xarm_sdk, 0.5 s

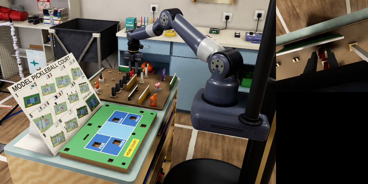R 592 -366 40, 0 0 -100, -100 1 0, 28. Base. Camera 120 1118 656, 25 -86 -44, -96 -29 1
arm.set_servo_cartesian([591.5, -366.2, 40.2, -179.8, -0.1, -90.7])
arm.set_gripper_position(213)
base.move(0.0, 0.0, 0.0)

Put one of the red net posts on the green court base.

arm.set_servo_cartesian([591.7, -366.3, 40.1, -179.8, -0.1, -90.7])
arm.set_gripper_position(0)
